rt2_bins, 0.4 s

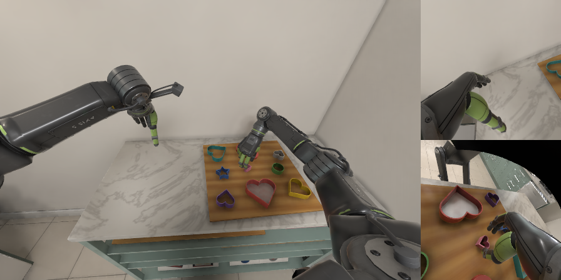R 481 -371 63, 0 -1 -100, -39 92 -1, 42, tips 15 18 124, 23 75 125, 6 75 125, -10 40 66, -22 39 60. L 569 -10 272, 0 0 -100, -100 0 0, 96, tips 15 12 123, 21 -106 124, 4 -106 125, -13 -107 122, -28 -104 102. Base. Camera 104 -34 583, 72 -29 -63, -37 -93 0

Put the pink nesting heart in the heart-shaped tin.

0 128 127 112 128 129 128 168 128 133 128 128 125 128 128 124 128 128 129 128 128 128 128 128 128 128 128 128 128 0 128 128 128 128 128 128 128 128 128 128 128 128 128 128 128 128 128 128
